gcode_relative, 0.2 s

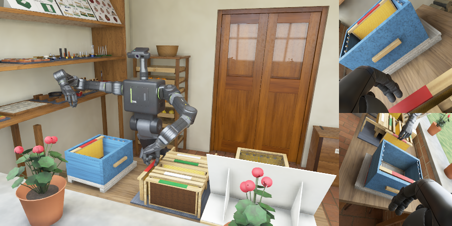R 359 -362 371, 0 0 -100, 34 94 0, 28, tips 15 25 124, 23 67 126, 7 68 125, -10 40 66, -21 39 59. L 534 332 157, -1 -2 -100, -2 100 -2, 27, tips 15 -26 124, 23 -68 126, 7 -68 125, -10 -40 66, -22 -40 59. Base. Camera 1606 874 785, -89 -37 -27, -38 92 1

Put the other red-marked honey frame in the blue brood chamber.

T1 G91 G1 X0.0 Y0.0 Z0.0 A0.0 B0.0 C0.0 S27.4
T2 G91 G1 X-0.5 Y-1.6 Z-3.2 A1.0 B0.0 C-0.1 S26.7
